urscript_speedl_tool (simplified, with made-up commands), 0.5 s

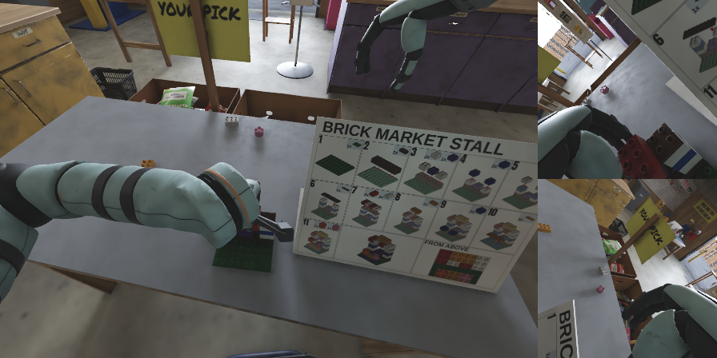R 168 149 331, 0 100 0, -49 0 87, 52, tips 13 7 104, 18 71 105, 3 71 105. L -28 378 225, 1 100 -1, -10 -1 -100, 42, tips 13 -11 104, 18 -65 105, 3 -65 105. Base. Camera 1270, 1 77 64, 100 -2 0

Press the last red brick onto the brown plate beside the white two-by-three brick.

right: speedl(in_tool([0.000, -0.001, 0.000, 0.00, 0.00, 0.00]), a=5)
right: rq_move(91)
right: set_thumb([0.000, 0.000, 0.000])
right: set_index([0.000, 0.000, 0.000])
right: set_middle([0.000, 0.000, 0.000])
left: speedl(in_tool([0.000, 0.001, 0.022, 0.01, 0.01, 0.00]), a=5)
left: rq_move(171)
left: set_thumb([0.000, 0.000, 0.000])
left: set_index([0.000, 0.000, 0.000])
left: set_middle([0.000, 0.000, 0.000])
set_base([0.000, 0.000, 0.000])
